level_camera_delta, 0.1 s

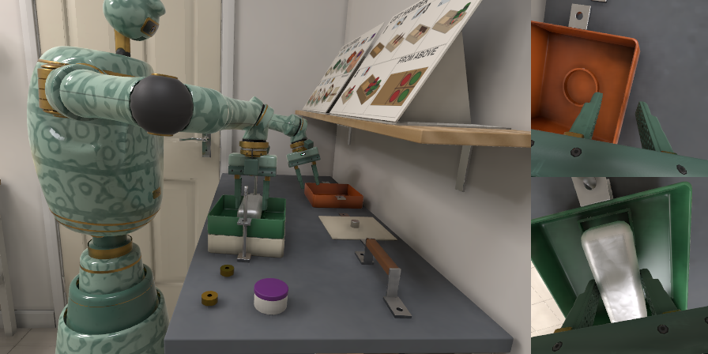R -24 239 753, -1 100 -7, 100 0 -6, 53. L 169 272 1125, 29 94 -21, -96 28 -6, 44. Base. Camera 335, 1 22 98, 100 -4 0

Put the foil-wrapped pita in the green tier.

R499504501500501499498 L499511498500500501500 B500500500
